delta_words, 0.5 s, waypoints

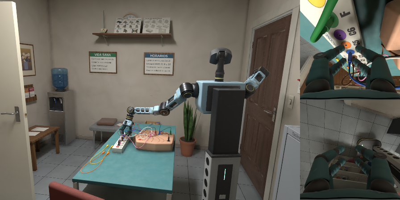R 803 502 1770, 10 99 -1, 9 -2 -100, 24, tips 18 -20 131, 19 20 131, -19 20 131, -19 -20 131. L -206 625 1586, -24 91 -34, 88 5 -48, 23, tips 19 20 131, 19 -20 131, -19 -16 131, -19 14 130. Base. Camera 693, 0 19 98, 100 -2 0

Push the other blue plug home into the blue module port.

R right 0 close 1i500500500m500500500r500500500 L left 2 up 13 near 2 tipaway 7 tipright 4 open 1t500500500i500499500m500497500r500505501 B500500500
